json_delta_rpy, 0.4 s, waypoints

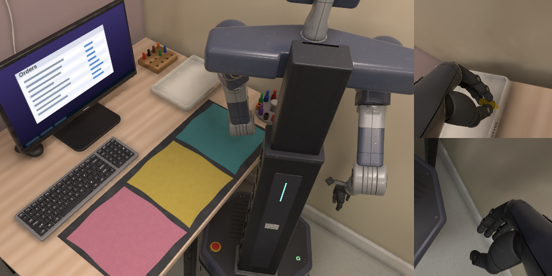R 62 -290 504, -30 1 -96, 96 0 -30, 30, tips 15 24 125, 21 69 125, 4 69 125, -12 70 122, -28 72 109. L 433 233 860, 2 1 -100, -95 -31 -2, 2, tips 15 -39 124, 24 -55 125, 6 -57 126, -10 -43 56, -22 -42 51. Base. Camera -862 182 1843, 66 6 -74, 13 -99 4

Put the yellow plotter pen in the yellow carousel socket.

{"right": {"thumb": {"thumb_x": 0.2, "thumb_y": 0.0, "thumb_z": 0.1}, "index": {"index_x": 0.0, "index_y": -0.4, "index_z": -0.2}, "middle": {"middle_x": 0.0, "middle_y": 0.2, "middle_z": 0.5}, "ring": {"ring_x": 0.0, "ring_y": 0.6, "ring_z": 0.1}, "little": {"little_x": 0.5, "little_y": 0.5, "little_z": 0.0}}, "left": {"position": {"x": -50.1, "y": -156.7, "z": -3.1}, "rotation": {"roll": 0.1, "pitch": -0.6, "yaw": -6.0}, "grip": 0.00, "thumb": {"thumb_x": 0.8, "thumb_y": -11.9, "thumb_z": -4.1}, "index": {"index_x": -1.5, "index_y": 5.7, "index_z": -2.3}, "middle": {"middle_x": 0.0, "middle_y": 8.0, "middle_z": -4.0}, "ring": {"ring_x": -0.2, "ring_y": 0.6, "ring_z": -0.5}, "little": {"little_x": 0.7, "little_y": 0.8, "little_z": 0.8}}}
